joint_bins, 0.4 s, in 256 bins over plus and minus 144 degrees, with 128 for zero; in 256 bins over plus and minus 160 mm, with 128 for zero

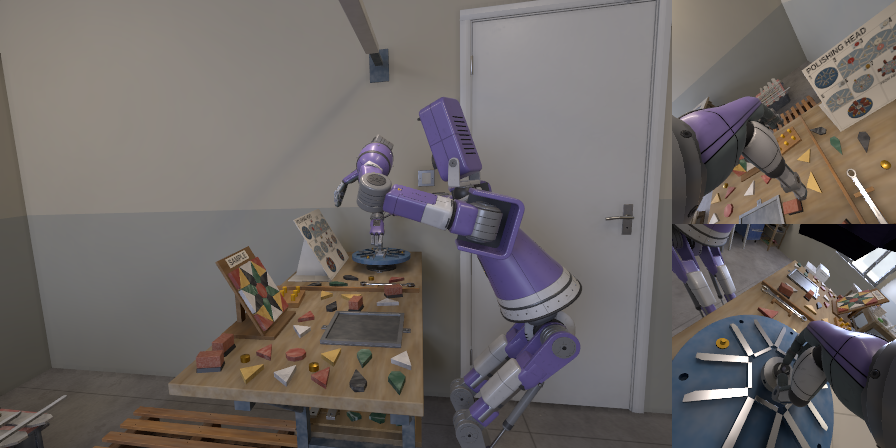R joints 107 79 -79 74 125 -92 -95, 429 -440 89, 0 0 -100, -2 100 0, 8, tips 18 29 107, 18 61 109, 6 44 74, -10 40 66. L joints 134 4 -62 92 66 -115 77, 478 -79 343, 0 0 -100, -100 0 0, 96, tips 15 12 123, 21 -106 124, 4 -106 125, -13 -107 122. Torso joints 393. Base. Camera 228 1347 480, 22 -96 -15, -98 -21 -5

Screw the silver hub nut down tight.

126 135 129 137 129 142 144 0 129 139 124 129 122 123 128 128 125 128 128 126 128 128 128 128 128 128 128 255 128 128 128 128 128 128 128 128 128 128 128 128 128 128 128 128
